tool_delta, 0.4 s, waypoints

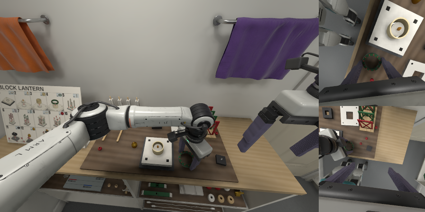R 294 278 156, 0 100 0, 100 0 -8, 128. L 120 490 228, 0 100 0, -44 0 90, 72. Base. Head 4 40. Camera 1375, 0 64 76, 100 0 0

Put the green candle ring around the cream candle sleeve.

R500500500 L553548429500500500495 E500500
